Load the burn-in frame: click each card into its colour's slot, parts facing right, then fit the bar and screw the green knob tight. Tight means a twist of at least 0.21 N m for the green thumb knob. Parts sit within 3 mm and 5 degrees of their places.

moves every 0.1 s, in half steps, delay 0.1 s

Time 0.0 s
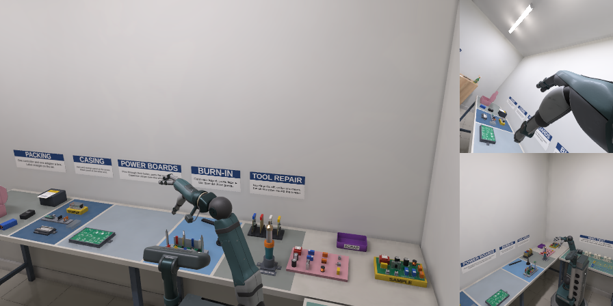C518 R440633540433554551464416541096t515488623i521606624m504606625e510713485

hold
R500498500
R500490500e500490500
R500480500e502480499
R500472500e503470498
R500464500e502464499
R500456500e495458503
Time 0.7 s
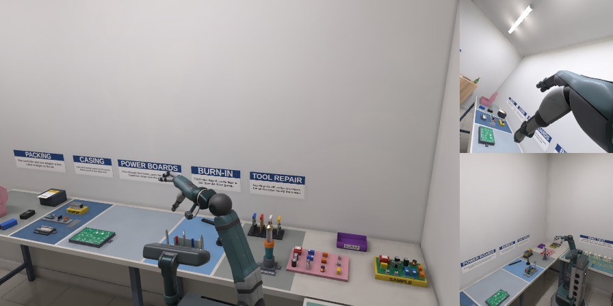C518 R440629540433554551464416541096t515488623i521606624m504606625e510710485

R500448500e486454511
R500450500e488454510
R500452500e493456507
R502456499e498458501
R500460500e503458498
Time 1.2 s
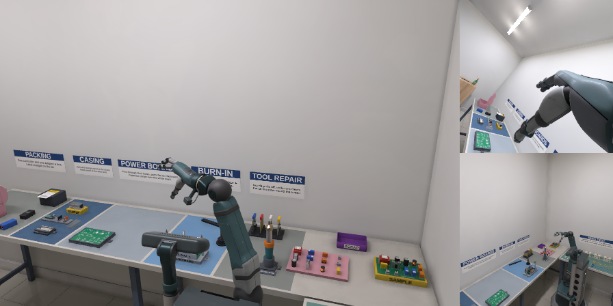C518 R440617540433554551464416541096t515488623i521606624m504606625e507698487

R500460500e503458498
R500456500e500458500
R500458500e502458499
R500458500e500458500
R500458500e502458499
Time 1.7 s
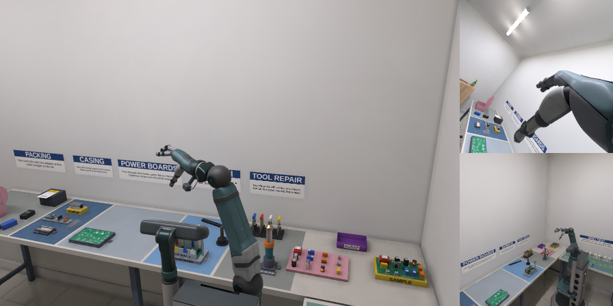C518 R440605540433554551464416541096t515488623i521606624m504606625e507687487

R500456500e500458500
R500458500e503458498
R500458500e502458499
R500456500e498458501
R500456500e498458501
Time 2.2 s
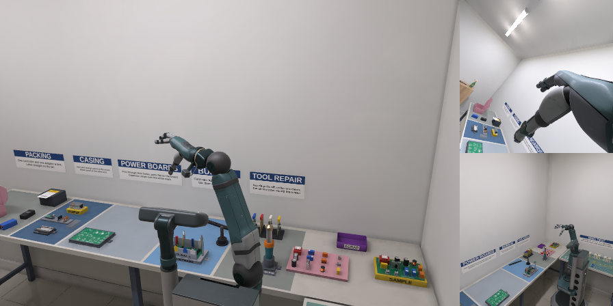C518 R440594540433554551464416541096t515488623i521606624m504606625e507675487

R500458500e500458500
R500458500e502458499
R500458500e502458499
R500460500e505458497
R502458499e503458498
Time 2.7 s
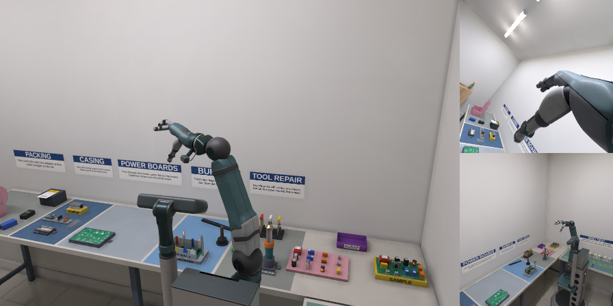C518 R440584540433554551464416541096t515488623i521606624m504606625e507664487

R500456500e500458500
R498458501e500458500
R500462500e506460494
R502468499e516462485
R502478499e515472486
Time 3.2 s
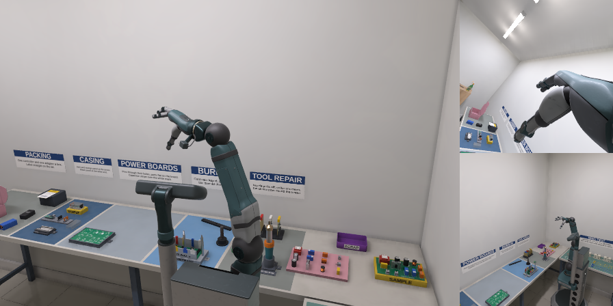C518 R440572540433554551464416541096t515488623i521606624m504606625e508653487

Re507486493
hold
R500498500
hold
hold
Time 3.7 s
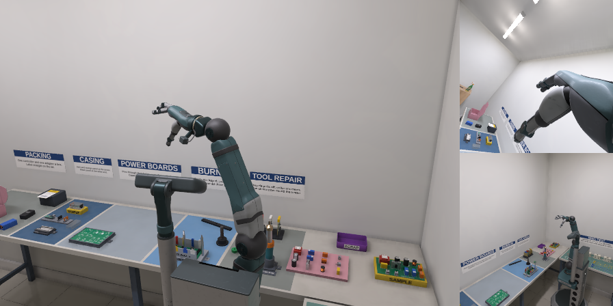C518 R440569540433554551464416541096t515488623i521606624m504606625e510649485

hold
R500496500
R500490500e500490500
R498482501e502480499
R500472500e503470498
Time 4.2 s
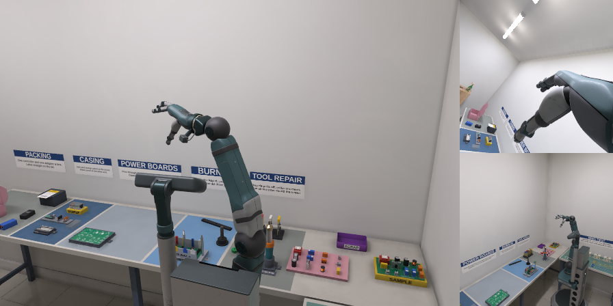C518 R440568540433554551464416541096t515488623i521606624m504606625e509648485

R500462500e502462499
R500454500e498456501
R500448500e489454509
R500448500e484454512
R500454500e491456508
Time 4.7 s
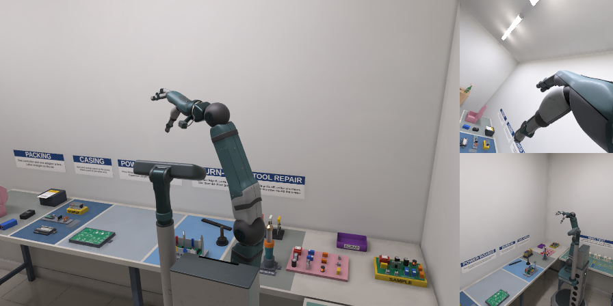C518 R440556540433554551464416541096t515488623i521606624m504606625e509638486

R502456499e498458501
R502456499e500458500
R498456501e498458501
R498458501e503458498
R500458500e503458498
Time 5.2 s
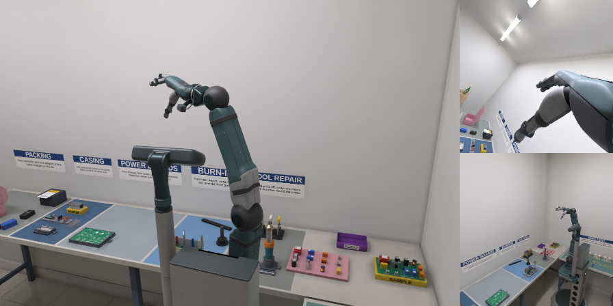C518 R440544540433554551464416541096t515488623i521606624m504606625e507627487

R502456499e498458501
R500458500e498458501
R500460500e503460498
R502458499e500458500
R502458499e500458500
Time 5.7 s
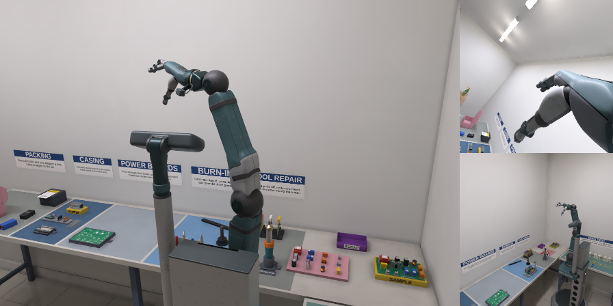C518 R440533540433554551464416541096t515488623i521606624m504606625e507616487

R498458501e500458500
R500456500e500458500
R500456500e500456500
R500460500e503458498
R500458500e500458500
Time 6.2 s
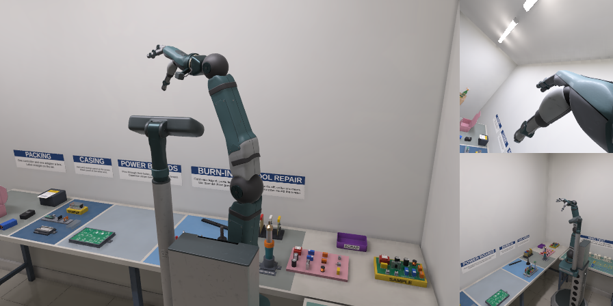C518 R440522540433554551464416541096t515488623i521606624m504606625e507604487

R500456500e498458501
R500458500e503458498
R500460500e503458498
R502458499e500458500
R500462500e504460495
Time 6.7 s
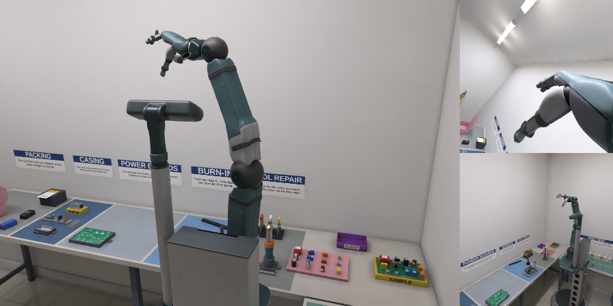C518 R440511540433554551464416541096t515488623i521606624m504606625e508593487

R498470501e516462485
R502478499e516472485
Re507486493
hold
R498498501
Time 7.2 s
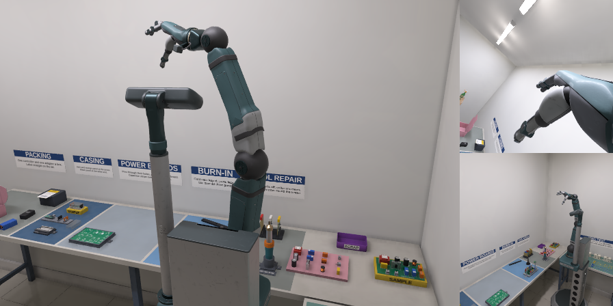C518 R440505540433554551464416541096t515488623i521606624m504606625e510585485

hold
hold
hold
B500500498
B500500493
B500500486
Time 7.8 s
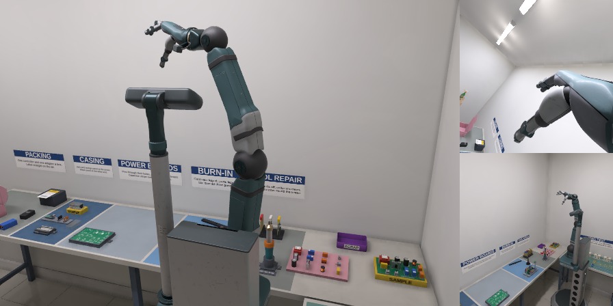C518 R440505540433554551464416541096t515488623i521606624m504606625e510585485

B500500478
R501500502 B500500471
B500500464
B500500458
B500500451
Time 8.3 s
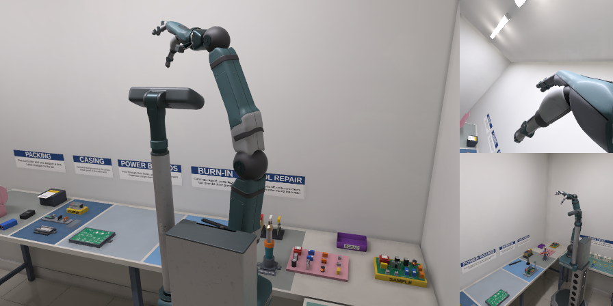C518 R445505545438554557468416544096t515488623i521606624m504606625e510585483

B500500446
B500500441
B500500436
B500500431
B500500426
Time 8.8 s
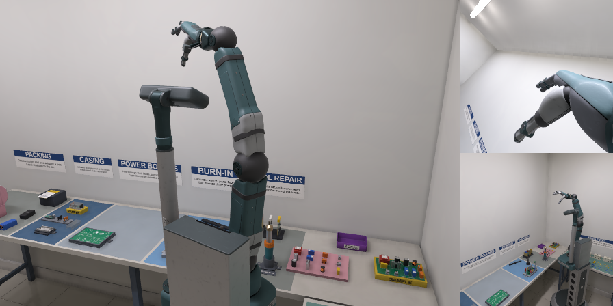C518 R459505553451554568478416550096t515488623i521606624m504606625e510585480

B500500423
B500500419
B500500418
B500500416
R502500499 B500500415
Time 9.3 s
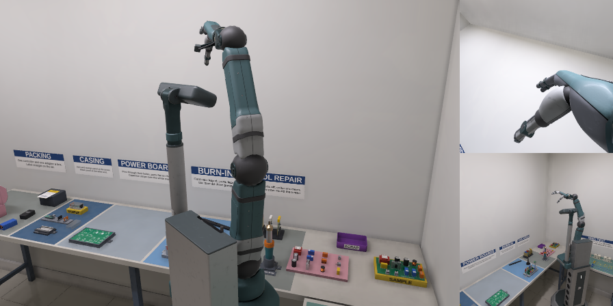C518 R480505559472554580493416554096t515488623i521606624m504606625e508585474

B500500413
B500500413
R502498499500500500500 B500500414
B500500415
B500500417
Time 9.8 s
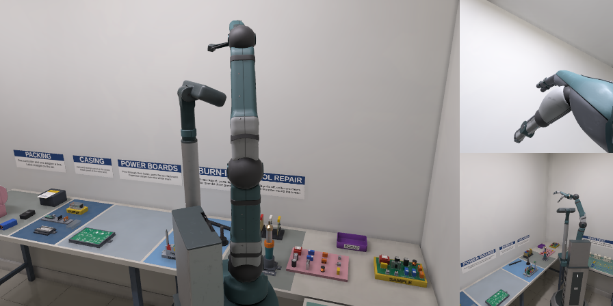C518 R505505558499554584510416554096t515488623i521606624m504606625e505585470

B500500419
R500500500 B500500423
B500500426
B500500430
B500500434
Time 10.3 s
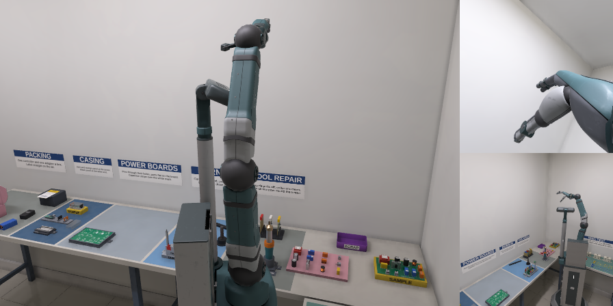C518 R526505551523554581525416549096t515488623i521606624m504606625e501585466

R500500500 B500500440
B500500445
B500500451
B500500457
B500500464
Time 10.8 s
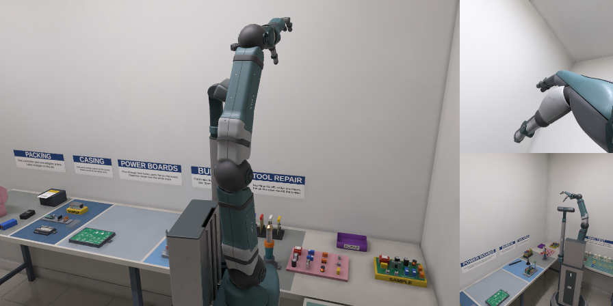C518 R541505542540554574535416542096t515488623i521606624m504606625e497585465

B500500471
B500500477
B500500484
R498500501 B500500492
hold
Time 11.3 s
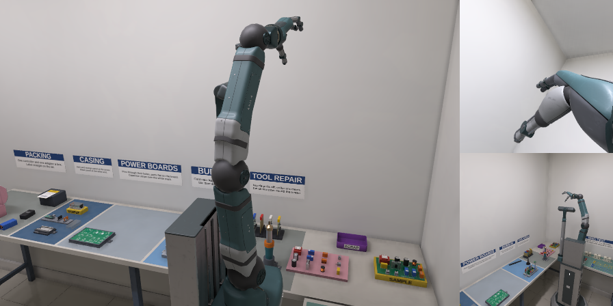C518 R546505537548554569539416538096t515488623i521606624m504606625e495585464

hold
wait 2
Ri499500500m500493500
Ri497500500m500467494
Ri495500500m501445473
Ri495500500m502449457
